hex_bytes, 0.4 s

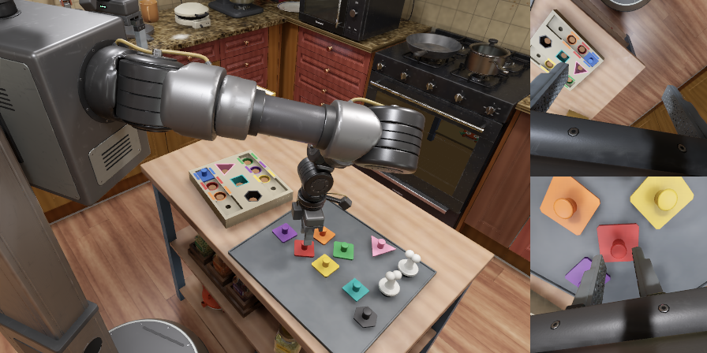R 130 763 679, 0 100 0, 10 0 -99, 32. L -326 341 859, 0 100 0, -92 0 38, 110. Base. Camera 832, 2 64 77, 100 -2 0

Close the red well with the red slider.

7FA802950800800800B63800800800800800800000800800800
